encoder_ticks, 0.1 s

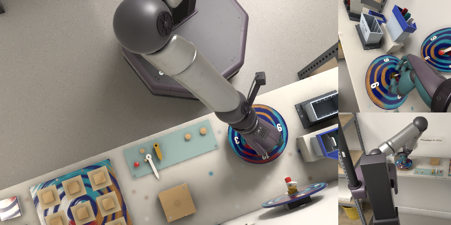R joints 66 68 38 107 2 -2 -76, 482 -163 53, 0 0 -100, 94 35 0, 15, tips 17 25 106, 17 68 107, 7 44 74, -10 40 66, -22 39 59. Torso joints 860. Base. Camera 411 -420 1320, -10 8 -99, 61 79 1
2802,2827,2484,3266,2070,2027,1181,15,17,25,106,17,68,107,7,44,74,-10,40,66,-22,39,59,860,0,0,2048

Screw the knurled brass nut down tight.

2823,2879,2528,3146,1945,2302,1030,15,17,25,106,17,68,107,7,44,74,-10,40,66,-21,39,59,859,0,0,2048
